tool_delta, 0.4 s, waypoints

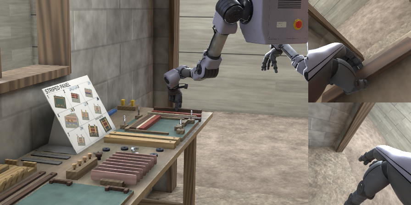R 681 360 2735, 0 100 0, -39 0 92, 96, tips 15 -12 123, 26 105 124, 5 106 125, -16 106 122, -40 102 103. L 140 577 2650, 0 100 1, -25 1 -97, 26, tips 15 -26 124, 22 -67 126, 5 -67 125, -11 -40 63, -27 -38 58. Base. Camera 597, 0 20 98, 100 -1 0

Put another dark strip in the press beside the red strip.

R500500500t500500500i500500500r500500500 L499512455500499495485t504464485i498520493m500518492r500500495l500500497 B500500500
